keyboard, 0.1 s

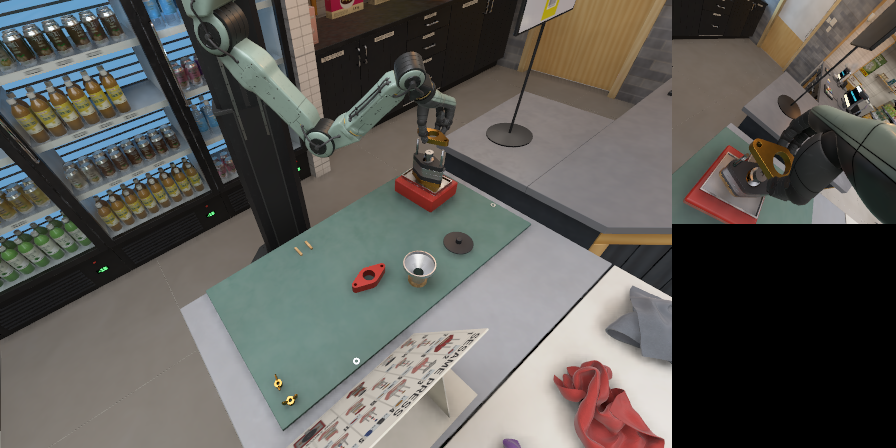R 248 586 926, 5 100 -6, 79 -1 62, 49, tips 20 21 149, 31 89 150, 8 89 150, -14 51 68. Base. Camera 1685, -7 72 69, 100 10 0

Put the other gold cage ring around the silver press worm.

> a1 s1 x15
